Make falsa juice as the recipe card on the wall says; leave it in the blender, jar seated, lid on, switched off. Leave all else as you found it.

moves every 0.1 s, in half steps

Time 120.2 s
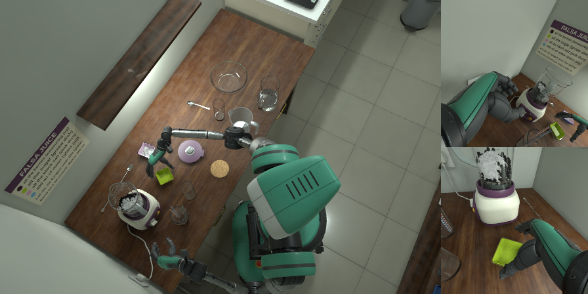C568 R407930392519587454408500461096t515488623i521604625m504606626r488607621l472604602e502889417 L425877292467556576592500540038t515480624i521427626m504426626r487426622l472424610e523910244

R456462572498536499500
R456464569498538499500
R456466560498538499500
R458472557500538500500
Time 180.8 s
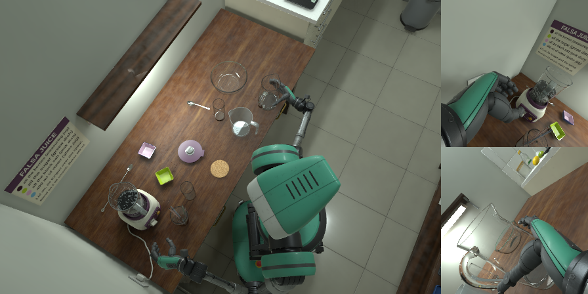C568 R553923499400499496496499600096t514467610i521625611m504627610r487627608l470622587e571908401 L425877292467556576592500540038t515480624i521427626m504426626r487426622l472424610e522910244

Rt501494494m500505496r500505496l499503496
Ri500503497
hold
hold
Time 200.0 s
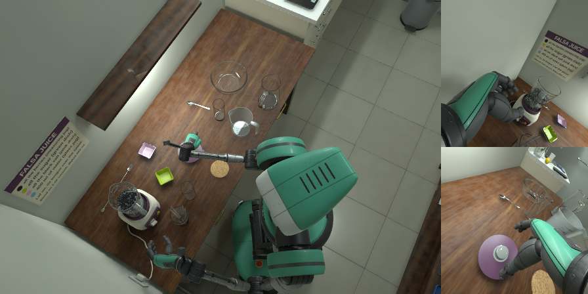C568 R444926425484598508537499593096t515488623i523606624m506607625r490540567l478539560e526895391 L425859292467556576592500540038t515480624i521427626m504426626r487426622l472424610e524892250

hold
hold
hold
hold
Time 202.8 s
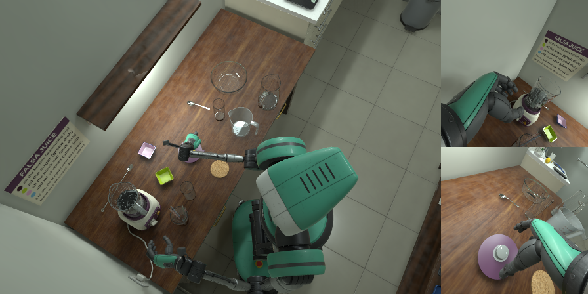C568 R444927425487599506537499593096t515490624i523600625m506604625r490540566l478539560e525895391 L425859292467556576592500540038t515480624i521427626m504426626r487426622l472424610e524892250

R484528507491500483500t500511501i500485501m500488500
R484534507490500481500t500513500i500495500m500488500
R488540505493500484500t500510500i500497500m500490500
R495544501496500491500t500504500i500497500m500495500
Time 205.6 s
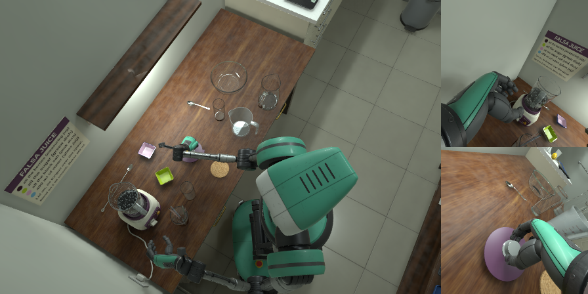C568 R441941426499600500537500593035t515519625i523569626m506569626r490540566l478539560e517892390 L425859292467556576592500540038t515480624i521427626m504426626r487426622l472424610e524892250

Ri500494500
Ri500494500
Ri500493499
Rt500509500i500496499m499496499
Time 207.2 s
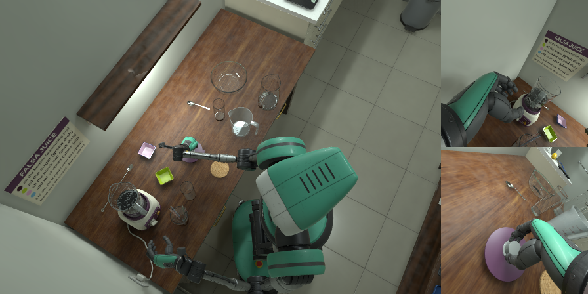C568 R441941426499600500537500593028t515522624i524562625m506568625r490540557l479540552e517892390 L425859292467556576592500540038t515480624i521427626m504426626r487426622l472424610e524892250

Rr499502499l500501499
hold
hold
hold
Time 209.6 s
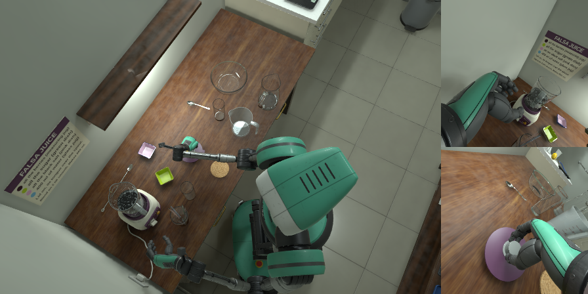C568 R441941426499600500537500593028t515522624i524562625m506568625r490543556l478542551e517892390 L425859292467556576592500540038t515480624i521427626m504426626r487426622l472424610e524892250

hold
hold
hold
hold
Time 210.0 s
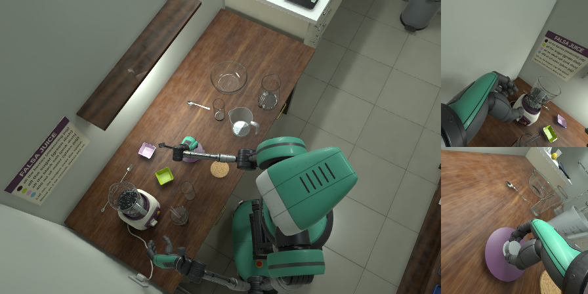C568 R441941426499600500537500593028t515522624i524562625m506568625r490543556l478542551e517892390 L425859292467556576592500540038t515480624i521427626m504426626r487426622l472424610e524892250

hold
hold
hold
Rt501528492i497487496
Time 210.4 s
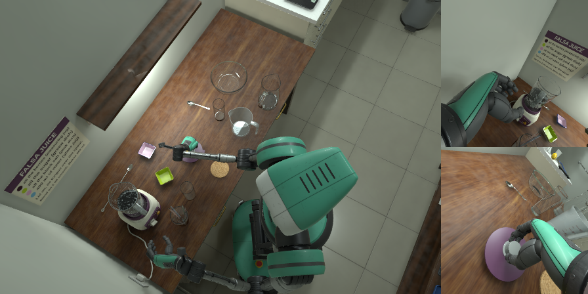C568 R441941426499600500537500593028t515522624i524562625m506568625r490543556l478542551e517892390 L425859292467556576592500540038t515480624i521427626m504426626r487426622l472424610e524892250

hold
hold
hold
hold
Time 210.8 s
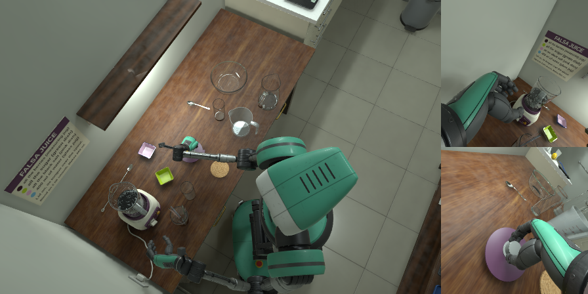C568 R441941426499600500537500593028t514522624i523562625m505568625r490543556l478542551e517892390 L425859292467556576592500540038t515480624i521427626m504426626r487426622l472424610e524892250

hold
hold
hold
hold
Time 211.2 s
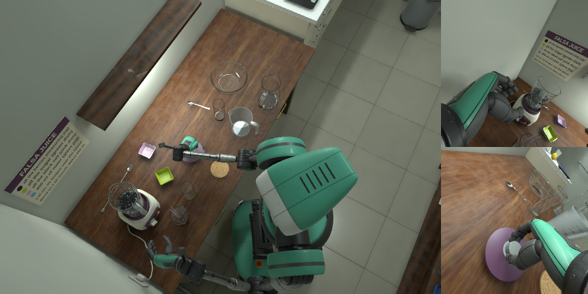C568 R441941426499600500537500593028t514522624i523562625m505568625r490543556l478542551e517892390 L425859292467556576592500540038t515480624i521427626m504426626r487426622l472424610e524892250

hold
hold
Rm501485494
hold
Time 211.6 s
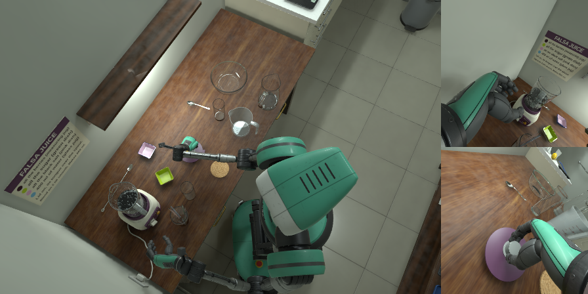C568 R441941426499600500537500593028t514522624i523562625m506568625r490543556l478542551e517892390 L425859292467556576592500540038t515480624i521427626m504426626r487426622l472424610e524892250

hold
hold
hold
hold
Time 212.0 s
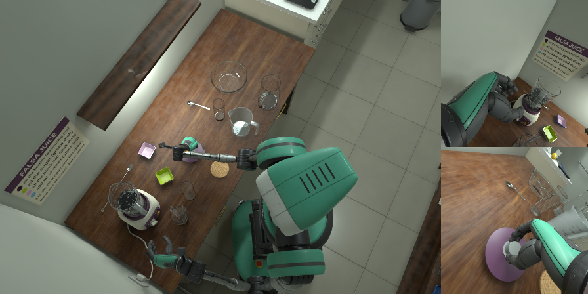C568 R441941426499600500537500593028t514522624i524561625m507568625r490543556l478542551e517892390 L425859292467556576592500540038t515480624i521427626m504426626r487426622l472424610e524892250

hold
hold
Rt504528491
hold
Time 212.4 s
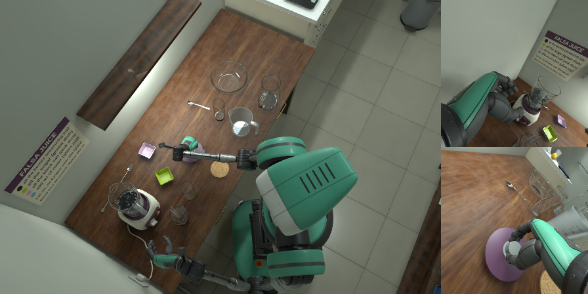C568 R441941426499600500537500593028t514522624i524561625m507568625r490543556l478542551e517892390 L425859292467556576592500540038t515480624i521427626m504426626r487426622l472424610e524892250

hold
R500484500500492500500
R498466499500482500500
R498448496500474500500
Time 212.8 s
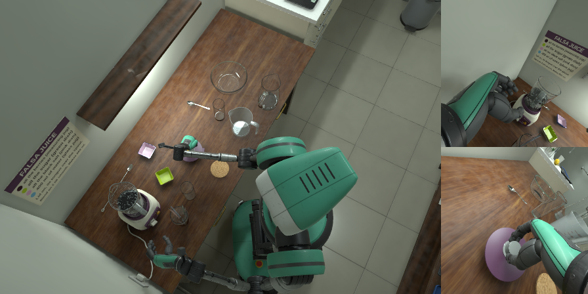C568 R441936426499600500529500596028t515522624i524562626m507568625r490543556l478542551e518892391 L425859292467556576592500540038t515480624i521427626m504426626r487426622l472424610e524892250

R497438494500468500500
R494430490500464500500t504532489i497485494m499483493e518500529
R492426486498462499500t505535487i497483493m498481492
R488424481498462499500t505539485i497481493m498480491
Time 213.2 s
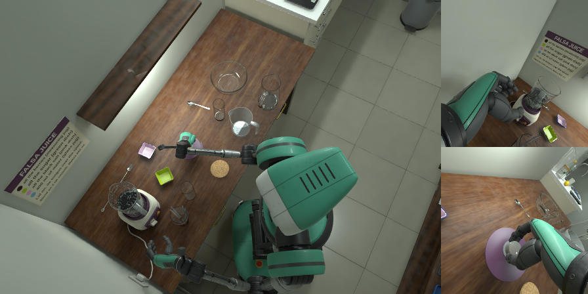C568 R439922424500600500504500600028t515522624i523561625m506568625r490543556l478542551e522893396 L425859292467556576592500540038t515480624i521427626m504426626r487426622l472424610e524892250

R485426478500460500500i497482493
R482426476500460500500m500479491
R481426473500462500500
R479424469500462500500
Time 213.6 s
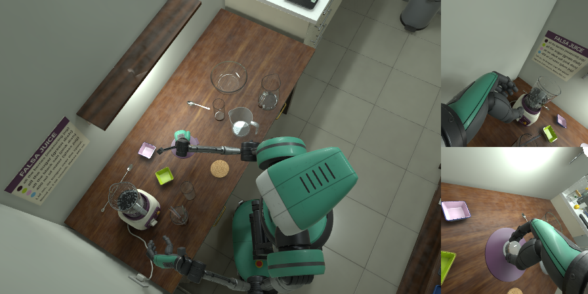C568 R436907418500600500477500597028t515522624i523562626m507568625r490543556l478542551e521891399 L425859292467556576592500540038t515480624i521427626m504426626r487426622l472424610e524892250

R477426464500462500500
R475428463499462502500
R474430462497462501500e471480514
R473432459498460499500
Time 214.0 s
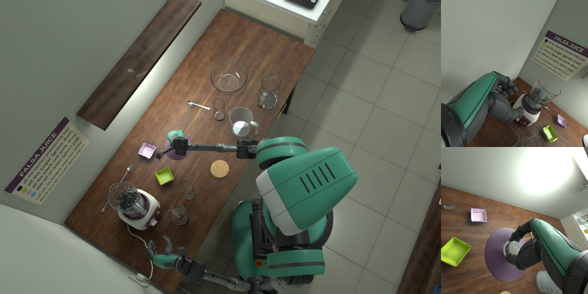C568 R430892410500600500451500587028t515522624i523562626m507568625r490543556l478542551e516888402 L425859292467556576592500540038t515480624i521427626m504426626r487426622l472424610e524892250

R471432458500460500500
R470434452499462502500
R468434451499462502500
R467438449500460500500
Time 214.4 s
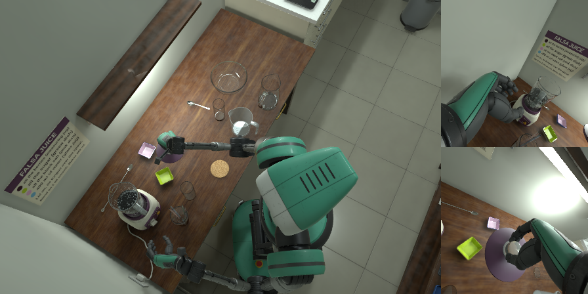C568 R424879401500600500429500570028t515522624i523562626m507568625r490543556l478542551e508883402 L425859292467556576592500540038t515480624i521427626m504426626r487426622l472424610e525892250

R465440448500460500500
R465442448499462502500
R465444448499462502500
R465448445500462500500
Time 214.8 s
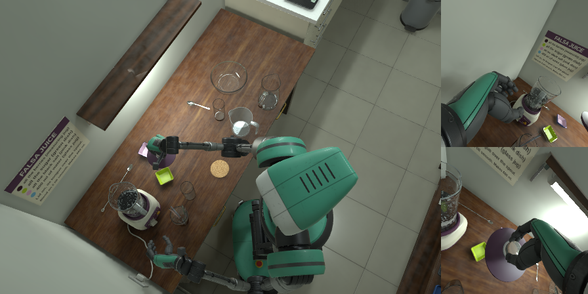C568 R417867390500600501412500548028t515522624i523562626m507568625r490543556l478542551e499877399 L425859292467556576592500540038t515480624i521427626m504426626r487426622l472424610e524892250

R465450445500462500500
R465454445497462501500
R465458445497460501500
R463460444499460502500
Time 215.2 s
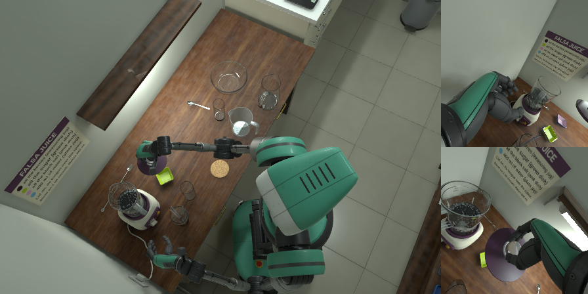C568 R409859379500600500402500522028t515522624i523562626m507568625r490543556l478542551e491869395 L425859292467556576592500540038t515480624i521427626m504426626r487426622l472424610e524892250

R464464442499462502500
R464468442500462500500
R465472445500462500500
R464476447499462502500
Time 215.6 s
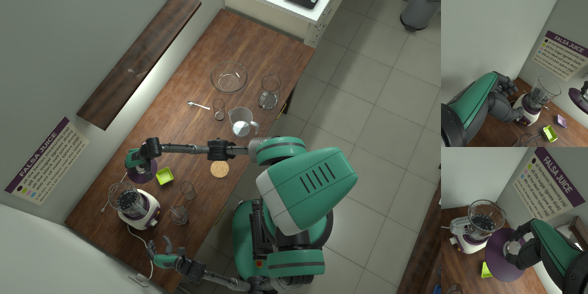C568 R401852368501600501400501495028t515522624i523562626m507568625r490543556l478542551e484861390 L425859292467556576592500540038t515480624i521427626m504426626r487426622l472424610e524892250

R466482446499462502500
R466486446499460502500
R467488449499460502500e480458486
R468494451499462502500e482456494
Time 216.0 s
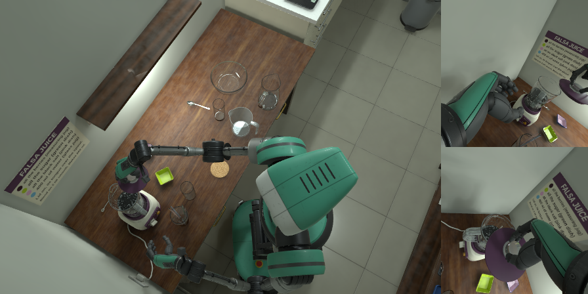C568 R394850357500600501406500467028t515522624i523562626m507568625r490543556l478542551e480853386 L425859292467556576592500540038t515480624i521427626m504426626r487426622l472424610e525892250

R470500452499462502500e484458491
R470506452497462501500e486458485
R470510455497462501500e484454484
R472514461500464500500
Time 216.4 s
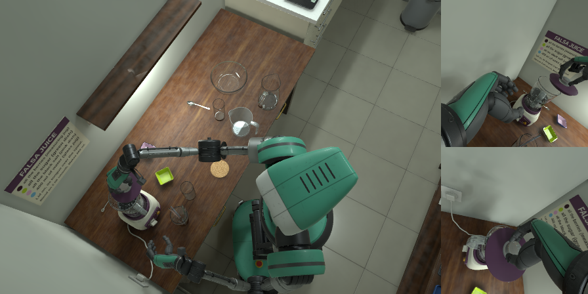C568 R388851348500600500416500445028t515522624i523562626m507568625r490543556l478542551e476843383 L425859292467556576592500540038t515480624i521427626m504426626r487426622l472424610e525892250

R476518465500468500500
R481516473499474502500
R488512481499482502500
R493506492499490502500
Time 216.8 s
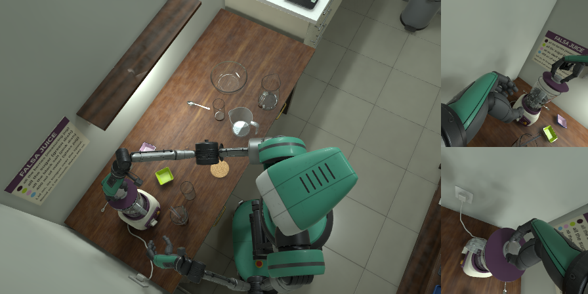C568 R383854342500600500429500429028t515522624i523562626m507568625r490543556l478542551e475836378 L425859292467556576592500540038t515480624i521427626m504426626r487426622l472424610e524892250

R499502497
hold
hold
hold
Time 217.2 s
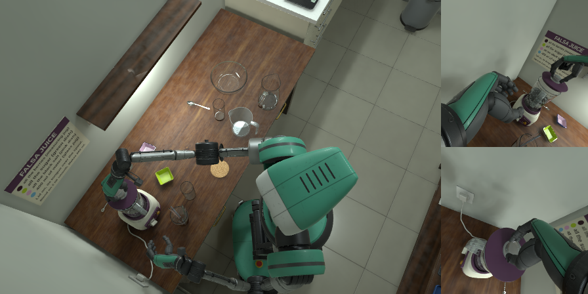C568 R383855342500600500430500429028t515522624i523562626m507568625r490543556l478542551e475836377 L425859292467556576592500540038t515480624i521427626m504426626r487426622l472424610e524892250

hold
hold
hold
Ri498483494
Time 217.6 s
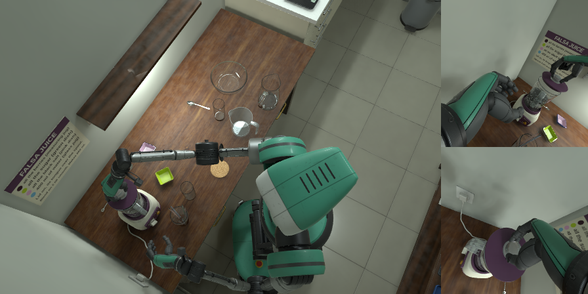C568 R383855342500600500429500429028t515522624i523562626m507568625r490543556l478542551e475836377 L425859292467556576592500540038t515480624i521427626m504426626r487426622l472424610e524892250

hold
hold
hold
hold
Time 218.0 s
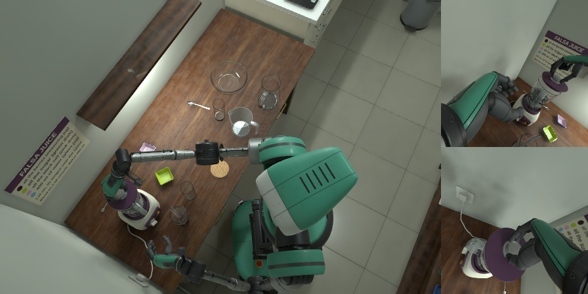C568 R383855342500600500429500429027t515522624i523562626m508568625r490543556l478542551e475836377 L425859292467556576592500540038t515480624i521427626m504426626r487426622l472424610e524892250

R496506500500502500500
R491512499
R493516500500502500500
R497514501
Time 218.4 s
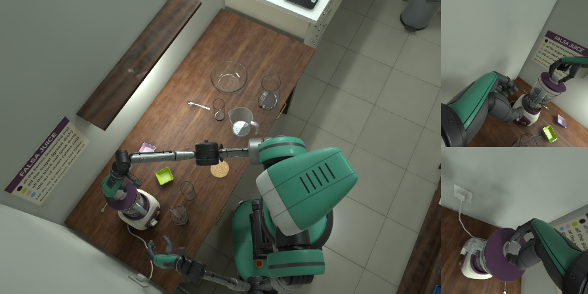C568 R382857342500600500429500430027t515522624i523562626m508568625r490543556l478542551e475835376 L425859292467556576592500540038t515480624i521427626m504426626r487426622l472424610e524892250

R500510500
hold
hold
hold
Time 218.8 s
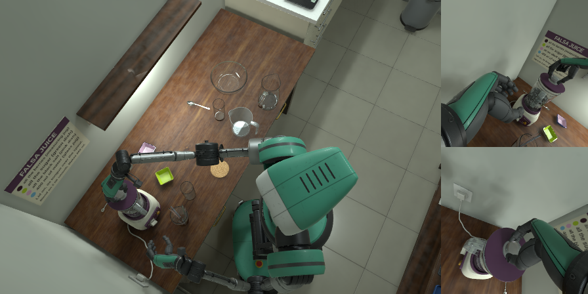C568 R382858342500600500429500430027t515522624i523562626m508568625r490543556l478542551e475836377 L425859292467556576592500540038t515480624i521427626m504426626r487426622l472424610e524892250

hold
hold
hold
hold
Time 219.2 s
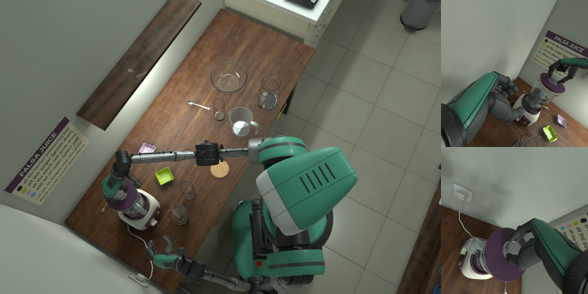C568 R382858342500600500429500430027t515522624i523562626m508568625r490543556l478542551e475836377 L425859292467556576592500540038t515480624i521427626m504426626r487426622l472424610e524892250

R500500500
R500508500
R502518501
R502522501
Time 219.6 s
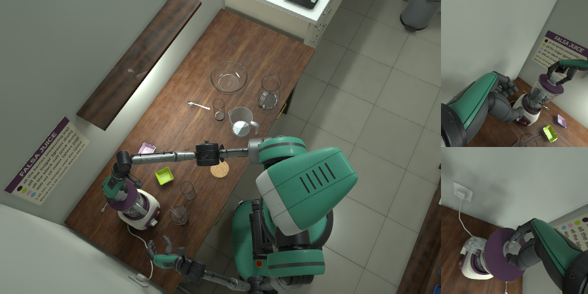C568 R382861342500600500429500430027t515522624i523562626m508568625r490543556l478542551e475837377 L425859292467556576592500540038t515480624i521427626m504426626r487426622l472424610e524892250

R500518500
R500516500t506539484m498479490
R500516500
R500516500
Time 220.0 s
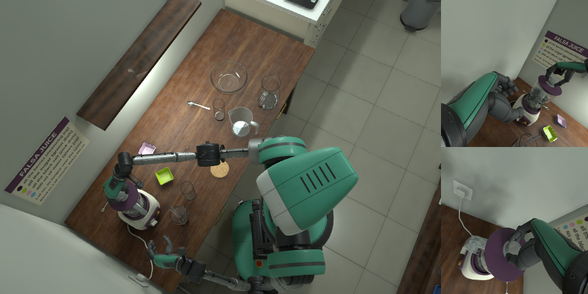C568 R382863342499600500429499430027t516522624i523561626m507568625r490543556l478542551e475839377 L425859292467556576592500540038t515480624i521427626m504426626r487426622l472424610e524892250

R500522500
R499528502
R497532501
R497536501t504538486i497481492m498481493
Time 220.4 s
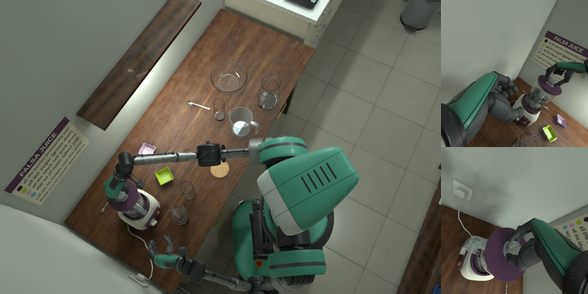C568 R382863342498600500429498430027t515522624i523561625m507567625r490543556l478542551e475840377 L426859292467556576592501540038t515480624i521427626m504426626r487426622l472424610e525892250

R497540501
hold
R496542502
hold
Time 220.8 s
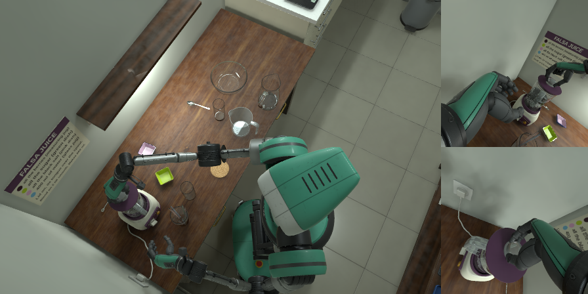C568 R382863342497600500429498430026t515522624i522560625m505567624r490543556l478542551e475841377 L426859292467556576592501540038t515480624i521427626m504426626r487426622l472424610e525892250

hold
hold
hold
hold
